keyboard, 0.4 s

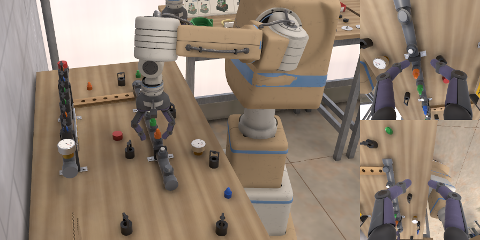R -15 659 1460, 0 100 0, 97 0 24, 35, tips 0 -27 146, 0 25 146. L -70 741 1016, 0 100 0, -99 0 -12, 45, tips 0 31 146, 0 -30 146. Base. Camera 840, 0 56 83, 100 -1 0

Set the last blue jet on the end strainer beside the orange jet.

R> s2 L> s2 B -1 -5 0.9
